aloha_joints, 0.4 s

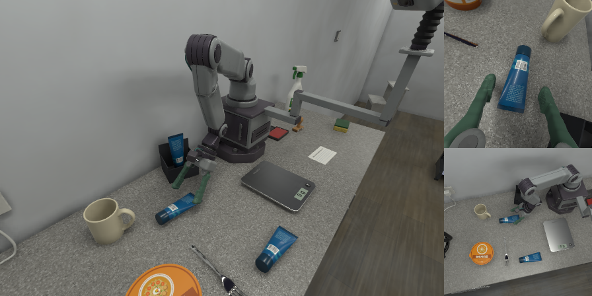R joints -19 66 141 14 -66 9, 370 80 54, 64 0 -77, 0 -100 1, 80. Camera 682 477 539, -64 -54 -54, -65 76 2
[-0.336, 1.150, 2.461, 0.237, -1.143, 0.157, 0.80]

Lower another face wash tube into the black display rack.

[-0.319, 1.247, 2.351, 0.227, -1.133, 0.144, 0.80]
